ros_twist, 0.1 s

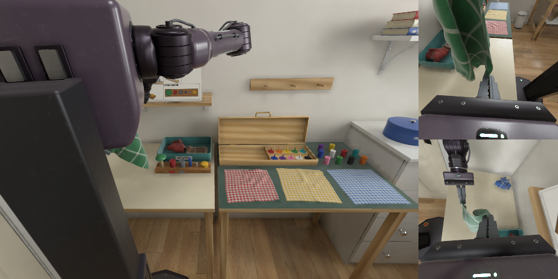R 443 -34 1198, 38 52 -76, 93 -21 31, 2. L 405 95 1019, -8 -79 -60, -98 17 -8, 2. Base. Camera -431 -201 1482, 86 -19 -48, -22 -97 -2

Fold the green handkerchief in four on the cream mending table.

right_twist: {linear: {x: -0.018, y: 0.004, z: -0.034}, angular: {x: -0.19, y: 0.09, z: -0.07}}
right_gripper: {position: 0.000}
left_twist: {linear: {x: 0.024, y: 0.078, z: 0.018}, angular: {x: 0.38, y: -0.20, z: 0.08}}
left_gripper: {position: 0.000}
cmd_vel: {linear: {x: 0.000, y: 0.000}, angular: {z: 0.00}}
